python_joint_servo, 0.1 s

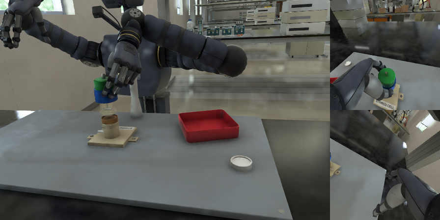R joints 126 27 -83 92 -91 97 -115, 518 -71 261, 0 0 -100, 100 0 0, 96, tips 15 -12 123, 21 106 124, 4 106 125, -13 107 122, -28 104 102. L joints 90 51 -63 119 57 -99 112, 558 205 140, 37 -38 -85, -71 -70 0, 49, tips 14 -13 124, 24 -77 125, 7 -77 125, -10 -43 56, -22 -42 51. Torso joints 662. Camera 1058 588 301, -86 -38 -35, -39 92 -6
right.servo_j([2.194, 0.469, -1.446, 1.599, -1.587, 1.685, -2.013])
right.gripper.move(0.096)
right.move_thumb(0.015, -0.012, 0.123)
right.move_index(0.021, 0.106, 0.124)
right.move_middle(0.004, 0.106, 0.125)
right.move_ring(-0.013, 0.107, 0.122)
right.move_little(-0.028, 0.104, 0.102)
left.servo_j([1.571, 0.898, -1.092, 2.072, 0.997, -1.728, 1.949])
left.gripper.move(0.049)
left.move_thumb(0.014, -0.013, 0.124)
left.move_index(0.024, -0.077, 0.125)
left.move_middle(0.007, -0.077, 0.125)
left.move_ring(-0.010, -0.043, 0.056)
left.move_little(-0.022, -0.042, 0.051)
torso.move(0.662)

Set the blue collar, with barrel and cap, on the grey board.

right.servo_j([2.195, 0.467, -1.446, 1.594, -1.586, 1.686, -2.016])
left.servo_j([1.616, 0.849, -1.099, 1.963, 1.019, -1.691, 1.863])
left.gripper.move(0.034)
left.move_thumb(0.016, -0.035, 0.121)
left.move_index(0.022, -0.065, 0.124)
left.move_middle(0.006, -0.065, 0.122)
left.move_ring(-0.010, -0.042, 0.056)
left.move_little(-0.021, -0.042, 0.051)
torso.move(0.660)
